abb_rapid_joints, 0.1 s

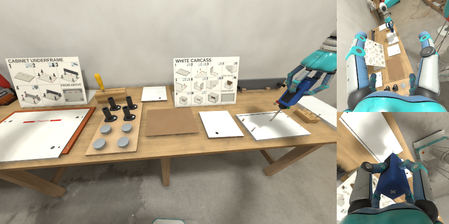R joints 52 57 -52 63 76 -83 -96, 536 -457 268, 0 0 -100, -33 94 0, 34, tips 0 -23 122, 24 0 122, 0 25 122, -24 0 122. L joints 48 53 -8 103 -66 82 -98, 450 190 601, 8 -88 -47, -89 -27 36, 126, tips 0 73 123, 73 0 123, 0 -73 123, -73 0 123. Torso joints 679. Base. Head 2 42. Camera 161 3 480, 74 3 -67, 3 -100 0
T_ROB_R: MoveAbsJ [52.5,56.8,-51.7,63.2,76.4,-83.2,-96.0], vmax, fine, tool0;
T_ROB_R: g_MoveTo 34.4;
T_ROB_R: Set_thumb [0.0,-23.1,122.1];
T_ROB_R: Set_index [23.6,0.0,122.0];
T_ROB_R: Set_middle [0.0,24.7,122.4];
T_ROB_R: Set_ring [-24.4,0.0,122.0];
T_ROB_L: MoveAbsJ [48.1,52.7,-8.4,103.2,-66.5,81.9,-97.7], vmax, fine, tool0;
T_ROB_L: g_MoveTo 126.1;
T_ROB_L: Set_thumb [0.0,72.7,123.1];
T_ROB_L: Set_index [72.8,0.0,123.1];
T_ROB_L: Set_middle [0.0,-72.8,123.1];
T_ROB_L: Set_ring [-72.8,0.0,123.1];
Set_torso [679.1];
Set_base [0.0,0.0,0.0];
Set_head [2.0,42.0];

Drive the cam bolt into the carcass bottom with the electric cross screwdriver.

T_ROB_R: MoveAbsJ [51.8,55.8,-51.9,61.9,75.9,-81.9,-96.6], vmax, fine, tool0;
T_ROB_R: g_MoveTo 19.7;
T_ROB_R: Set_thumb [0.0,14.9,91.6];
T_ROB_R: Set_index [-24.4,2.0,74.0];
T_ROB_R: Set_middle [0.0,-24.2,71.5];
T_ROB_R: Set_ring [23.6,2.0,73.0];
T_ROB_L: MoveAbsJ [48.0,52.7,-8.3,103.2,-66.5,81.9,-97.8], vmax, fine, tool0;
Set_base [-0.3,0.0,0.0];
